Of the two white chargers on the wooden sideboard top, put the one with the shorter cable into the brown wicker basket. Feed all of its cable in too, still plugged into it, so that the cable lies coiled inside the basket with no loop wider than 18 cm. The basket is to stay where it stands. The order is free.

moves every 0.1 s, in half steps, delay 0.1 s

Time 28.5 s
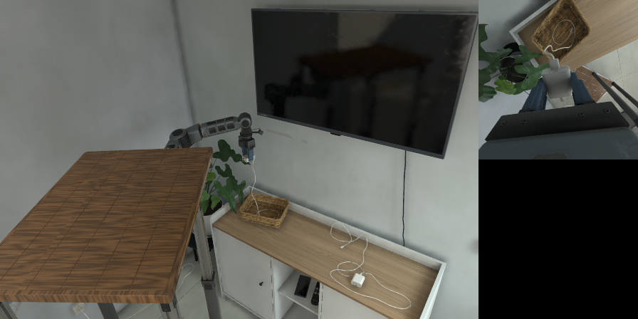C530 R491747675500600500552500414047e403702661

R495538535502536499500
R499538533500536500500
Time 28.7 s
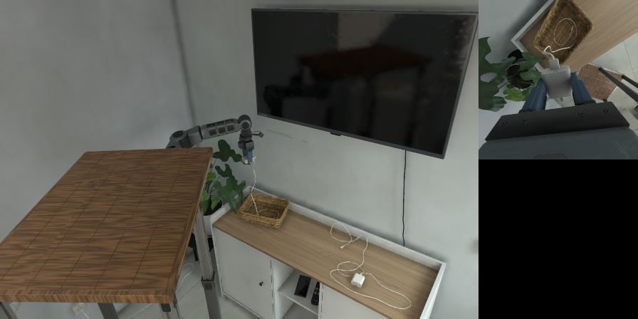C530 R490752680500600500539500408047e403705662

R504540530500538500500
R506538526502538499500
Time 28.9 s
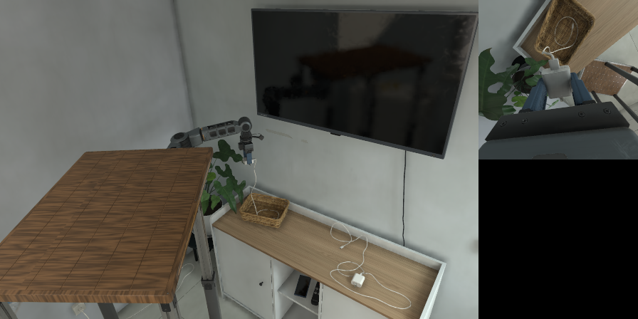C530 R490756683500600500526500403047e403708662

R510540522502538499500
R514538515500538500500
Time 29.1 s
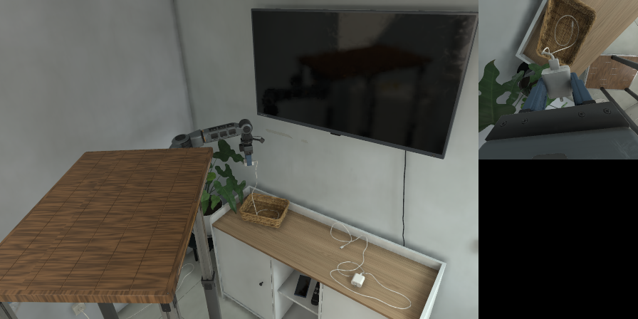C530 R491761686500600500512500401047e404711662

R517538509501536502500
R521538504503536501500
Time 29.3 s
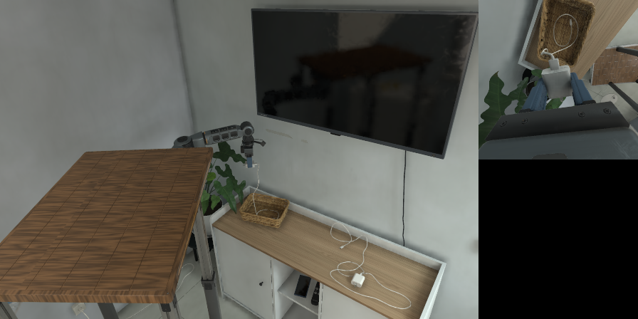C530 R493766688500600499498499400047e406713662

R525540495502538499500
R526540489500538500500
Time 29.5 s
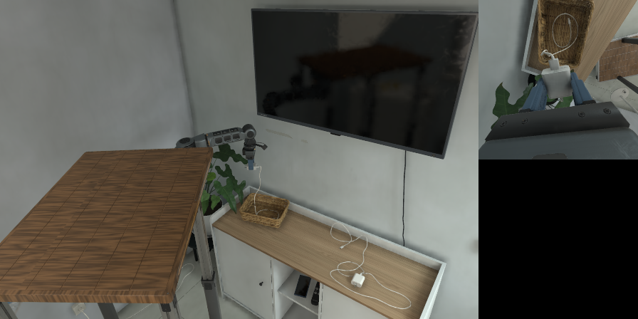C530 R496770688500600500484500401047e409716662

R531538482500538500500
R536538474500536500500
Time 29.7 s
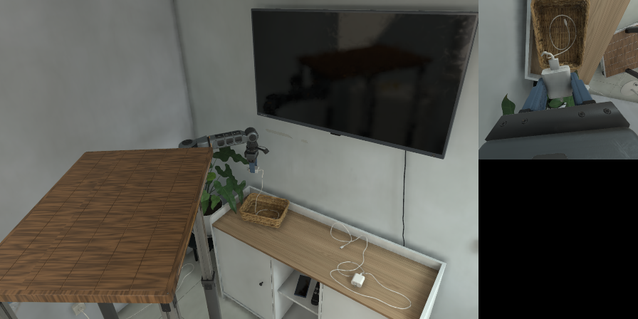C530 R499775687500600500470500405047e412718661

R537540464502536499500
R539540459502538499500
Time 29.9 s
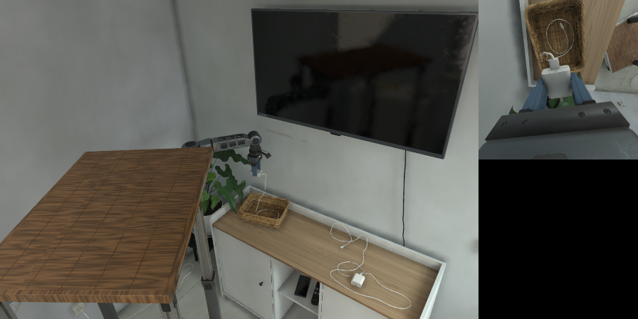C530 R503780684500600500457500410047e415721660

R541540451500538500500
R543540447500536500500
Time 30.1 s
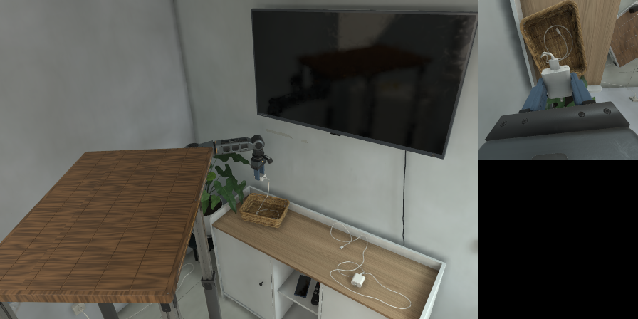C530 R507785680500600500444500417047e418723659

R541538444500536500500
R537538444500538500500
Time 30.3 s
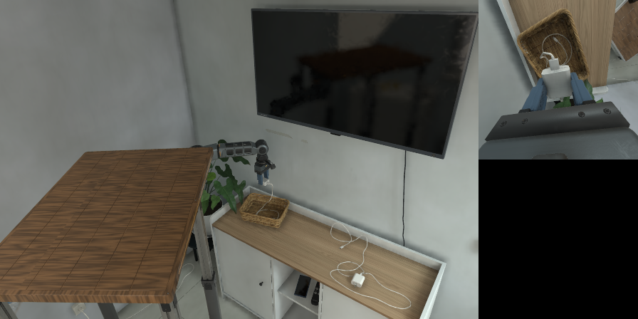C530 R512789674500600500434500425047e423726657

R531540450499538498500
R524540458499538498500
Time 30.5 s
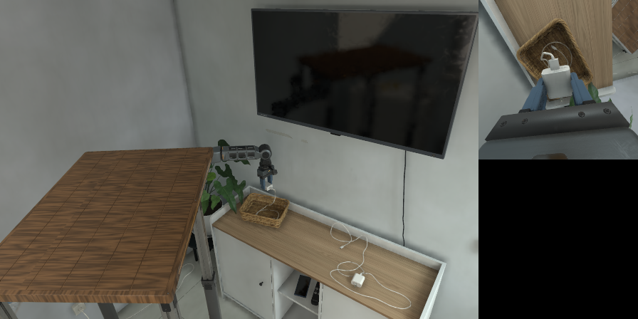C530 R516794668500600500423500436047e426728655

R512540472500536500500
R503538485502536499500
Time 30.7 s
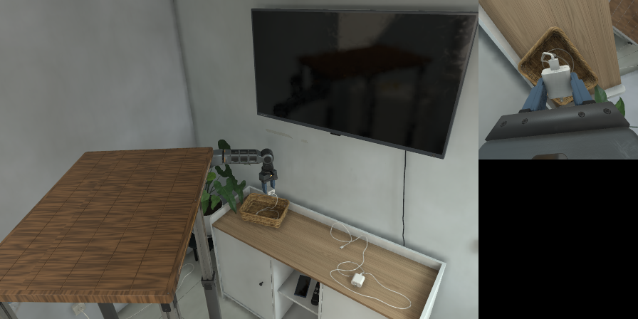C530 R518799665500600500415500447047e428731654

R488540500500538500500
R479542512500538500500
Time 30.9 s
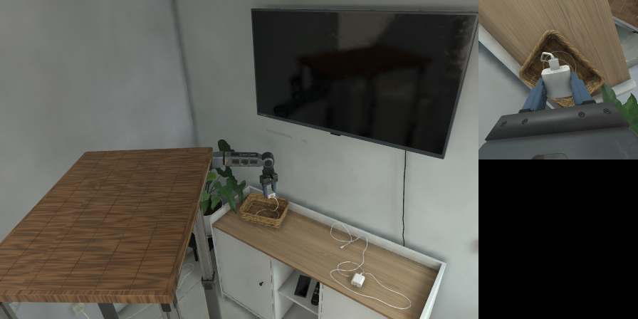C530 R518804664500600500409500459047e429733653

R472540528500536500500
R467540535500536500500
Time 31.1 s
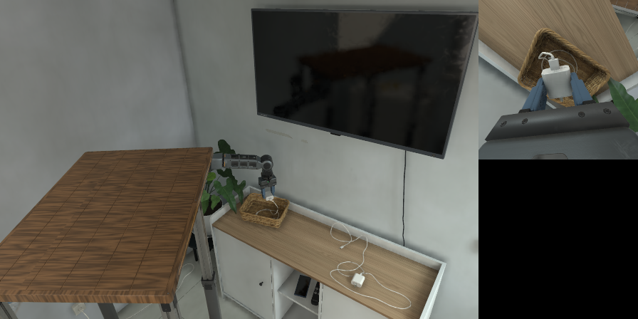C530 R516809666500600500404500473047e428736653

R466540541500536500500
R466540545502538499500
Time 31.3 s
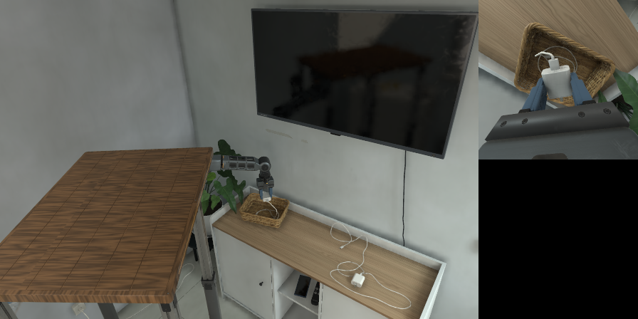C530 R512813670500600500401500486047e425738654

R471540545502538499500
R474540543500536500500
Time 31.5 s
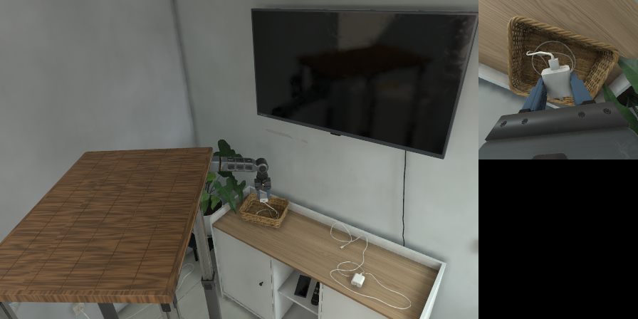C530 R509818675500600500400500500047e423740655

R482540536500536500500
R486540527503538501500
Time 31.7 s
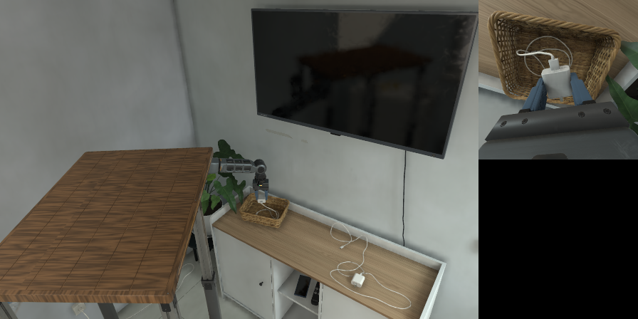C530 R507823680500600499401500514047e422743655

R490540519503538501500
R495540515500538500500
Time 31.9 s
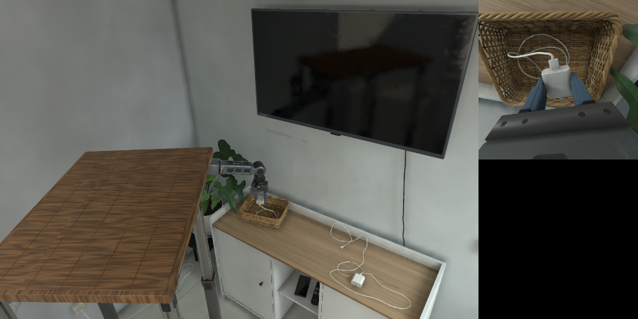C530 R505828683500600500404500528047e423745654

R497542511500538500500
R498540508502538499500
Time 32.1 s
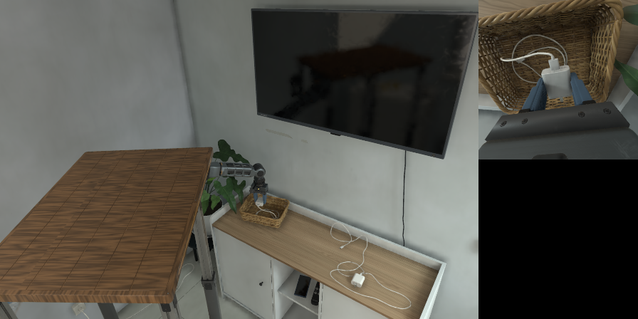C530 R505833684500600500409500541047e424748653

R498542504502536499500
R499540503500536500500
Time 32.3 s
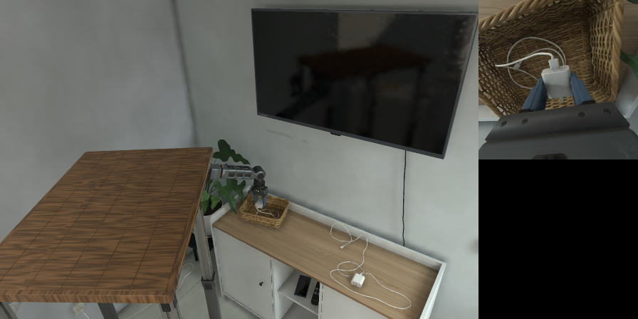C530 R505838685500600500416500554047e426750651

R500536500501534502500
R500532500502532499500
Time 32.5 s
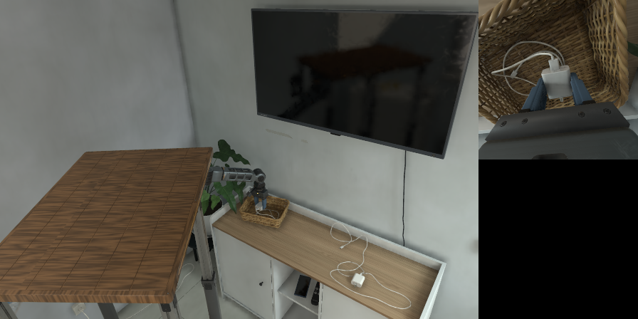C530 R505843686500600499424500564047e428753649

R499526498502526499500
R499522498500520500500
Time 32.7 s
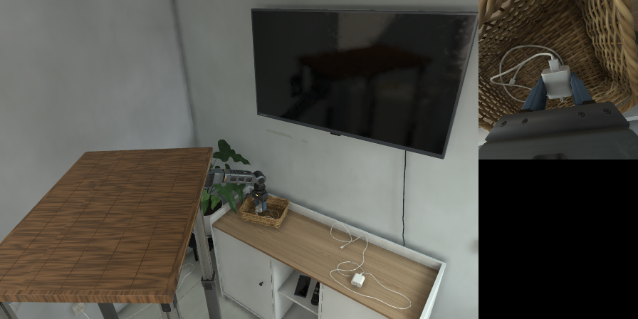C530 R505846686500600500431500573047e429755647

R499514498500516500500
R499508498500512500500
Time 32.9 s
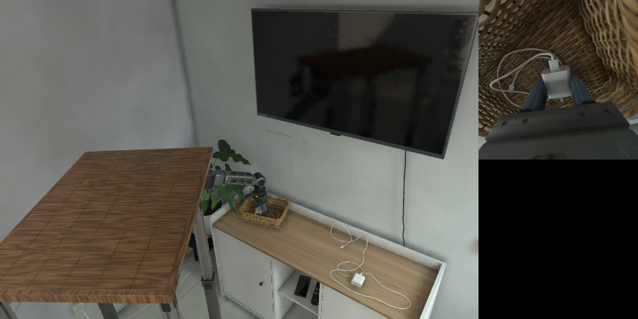C530 R505849686500600500437500577047e431757646

R499502498
hold
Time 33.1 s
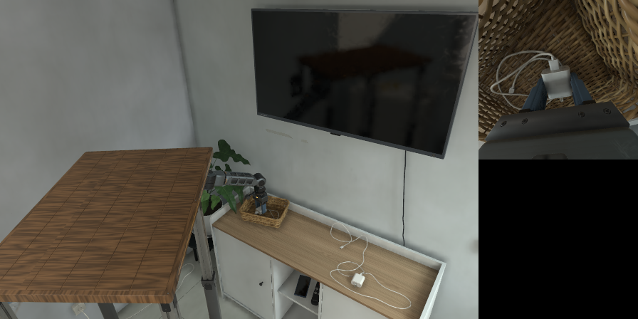C530 R505850686500600500440500580047e431757645

hold
R499498498500500500516
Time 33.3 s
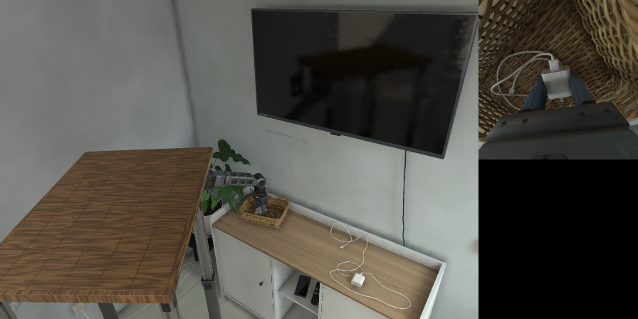C530 R505850686500600500440500580047e432758645

hold
hold
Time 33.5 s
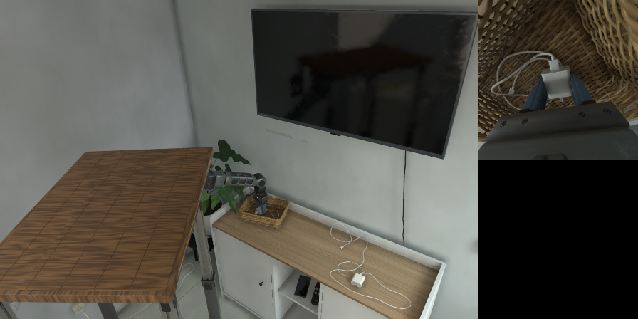C530 R505850686500600500440500580047e432758645

hold
hold
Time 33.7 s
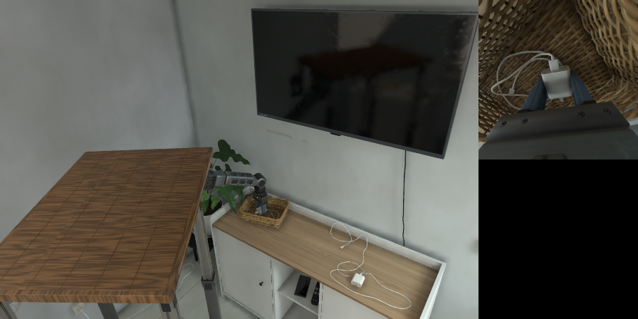C530 R505850686500600500440500580053e432758645

hold
R499494498
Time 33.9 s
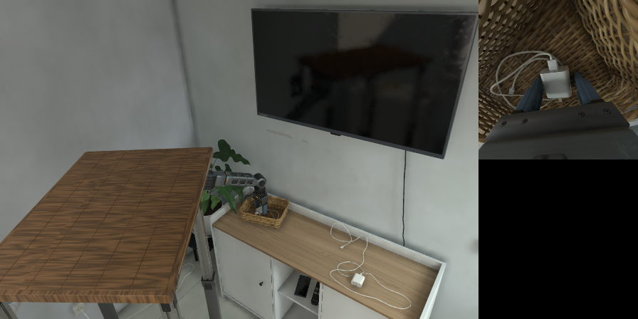C530 R505850686500600500440500580063e432758645

R499482498
R499466498
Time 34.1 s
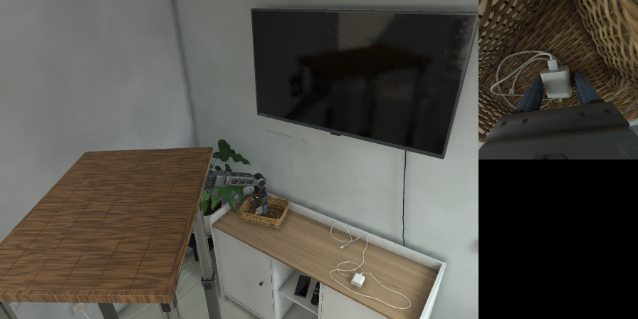C530 R505850686500600500440500580063e432758645

R497452499
R499442498
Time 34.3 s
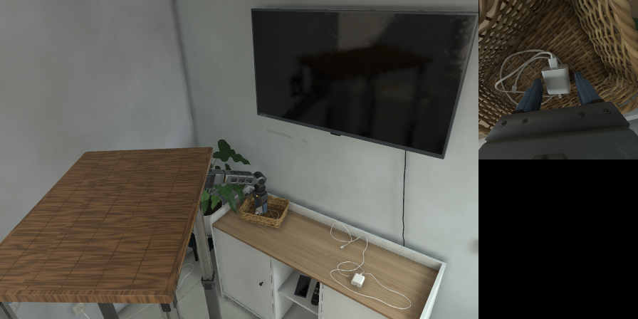C530 R505846686500600500440500580063e430756646

R499432498
R501420497
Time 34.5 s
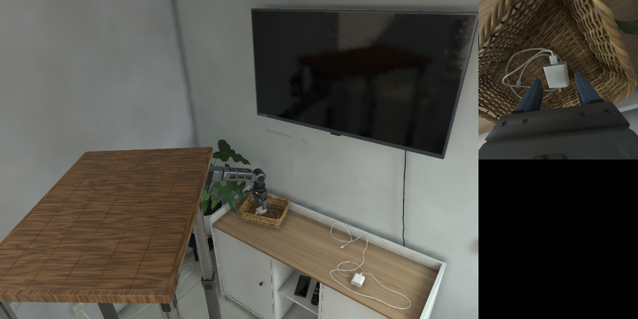C530 R505840686500600500440500580063e428753649

R499410491
R499400482e468454525
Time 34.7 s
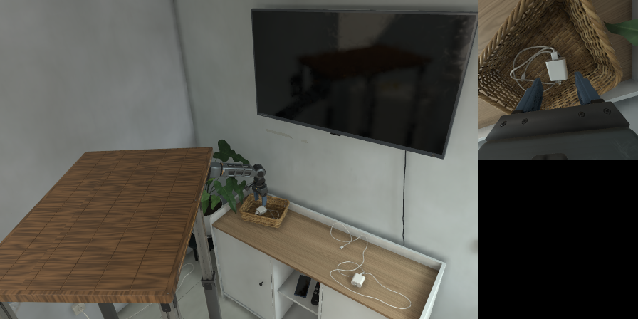C530 R505831685500600500440500580063e426748652

R499398470
R498402462
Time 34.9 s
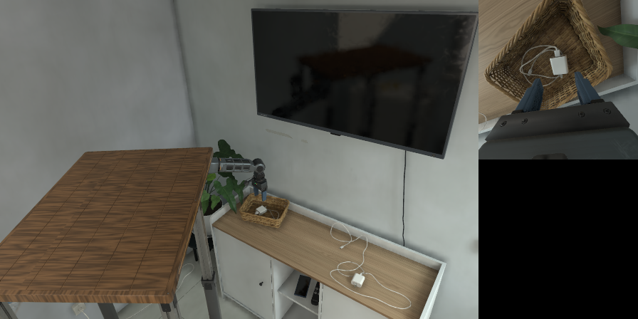C530 R505820683500600500440500580063e422743655

R500404452
R498412448
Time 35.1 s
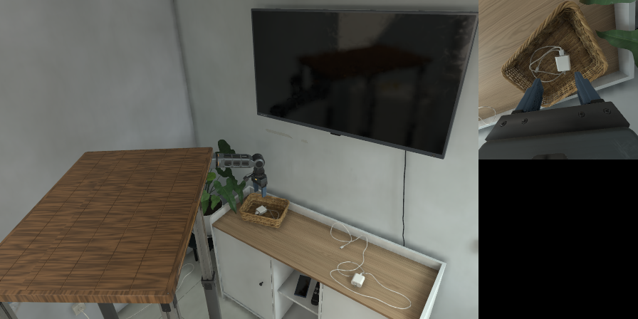C530 R505810679500600500440500580063e419737657

R499422450
R498434457
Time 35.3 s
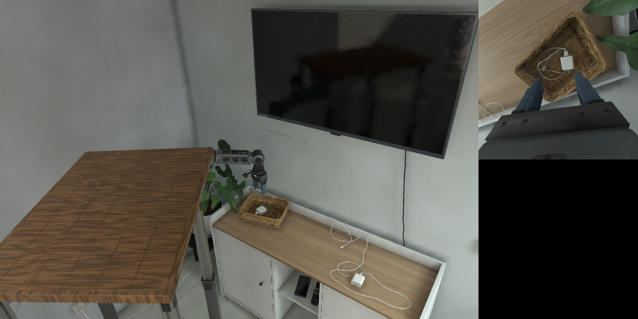C530 R505801673500600501440500580063e417732659

R499450466
R499466478
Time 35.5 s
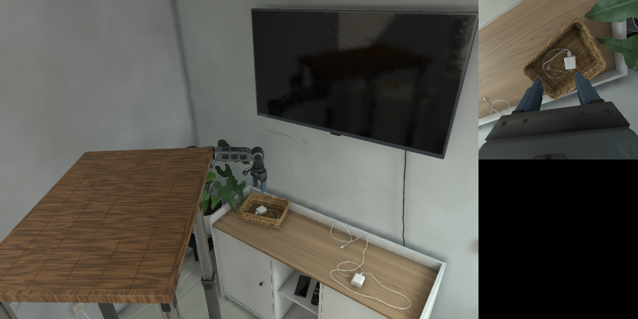C530 R505795669500600500440500580063e416728660

R498482489
R499492494499500498500
